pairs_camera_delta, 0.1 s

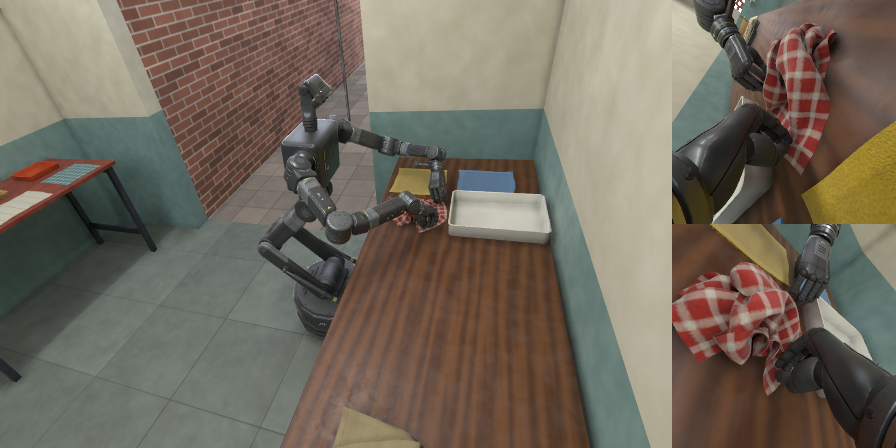R 385 5 1576, 26 79 56, 63 -58 52, 1, tips 15 40 124, 21 56 126, 4 56 125, -13 56 122, -28 58 109. L 482 -110 1712, 34 86 37, 43 -49 75, 0, tips 14 -50 120, 21 -55 125, 4 -54 124, -13 -53 122, -28 -55 109. Base. Camera 986, -13 -80 -58

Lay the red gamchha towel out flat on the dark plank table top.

R: position x=-1 y=-4 z=-3 grip=+8 thumb thumb_x=+0 thumb_y=-6 thumb_z=+1 index index_x=+0 index_y=+2 index_z=+0 middle middle_x=+0 middle_y=+3 middle_z=+0 ring ring_x=+0 ring_y=+2 ring_z=+0 little little_x=+0 little_y=+3 little_z=+0 | L: position x=+0 y=-5 z=-4 grip=+8 thumb thumb_x=+1 thumb_y=+15 thumb_z=+4 index index_x=+0 index_y=-3 index_z=+0 middle middle_x=+0 middle_y=-4 middle_z=+1 ring ring_x=+0 ring_y=-5 ring_z=+0 little little_x=+0 little_y=-6 little_z=+0 | base forward=+0 left=+0 turn_left=+0.0
